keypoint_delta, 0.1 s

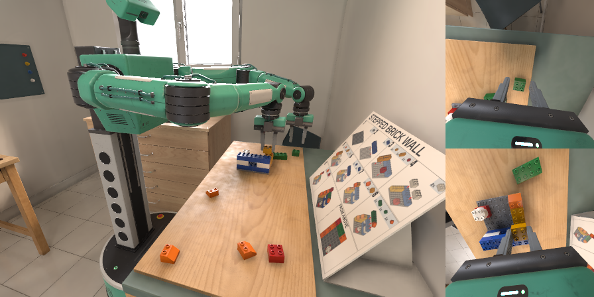R 174 306 766, 0 100 0, 94 0 -33, 31. L 342 333 926, 0 100 -1, 91 0 -40, 44. Base. Camera 406, 0 37 93, 100 1 0

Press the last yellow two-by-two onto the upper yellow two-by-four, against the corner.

R500500500528500490471500510 L500500500 B500500500
